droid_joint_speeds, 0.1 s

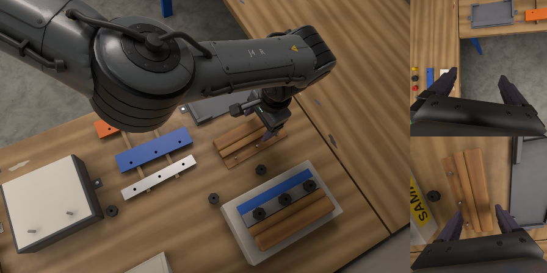R joints 61 51 -81 57 -69 -7 90, 513 -482 916, 0 0 -100, -5 100 0, 73. L joints 81 23 -86 90 -66 -6 -129, 529 -17 1107, 13 -40 -91, -96 18 -21, 94. Torso joints 578. Base. Camera 225 -660 1552, 21 30 -93, 89 -46 5

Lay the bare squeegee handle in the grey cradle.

[-0.12, -0.15, -0.04, -0.28, 0.18, 0.05, -0.13, 0.22, 0.00, 0.00, 0.00, 0.00, 0.00, 0.00, 0.00, 0.00, 0.000, 0.000, 0.000, 0.00]
